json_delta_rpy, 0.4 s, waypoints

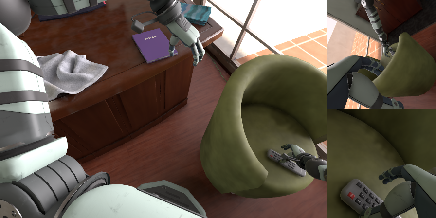R 520 -431 485, 3 15 -99, 96 -27 -1, 66, tips 13 0 105, 20 79 106, 5 79 105, -8 34 56. L 507 100 915, 12 -2 -99, 12 99 0, 67, tips 13 1 105, 20 -79 105, 5 -79 105, -9 -34 55. Camera 119 23 1237, 50 19 -84, 35 -94 0

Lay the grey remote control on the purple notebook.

{"right": {"position": {"x": -17.5, "y": -27.6, "z": 6.2}, "rotation": {"roll": 0.0, "pitch": -0.1, "yaw": -0.6}, "grip": 0.83, "thumb": {"thumb_x": -0.4, "thumb_y": -0.4, "thumb_z": -0.2}, "index": {"index_x": 0.1, "index_y": 0.1, "index_z": 0.1}, "middle": {"middle_x": 0.5, "middle_y": 0.0, "middle_z": 0.0}, "ring": {"ring_x": 0.8, "ring_y": 0.0, "ring_z": 0.1}}, "left": {"position": {"x": 0.0, "y": 0.0, "z": -0.1}, "thumb": {"thumb_x": 0.5, "thumb_y": 0.3, "thumb_z": -0.4}, "index": {"index_x": 0.2, "index_y": -0.1, "index_z": 0.2}, "middle": {"middle_x": 0.0, "middle_y": -0.2, "middle_z": 0.0}, "ring": {"ring_x": 0.0, "ring_y": 0.0, "ring_z": 0.1}}}
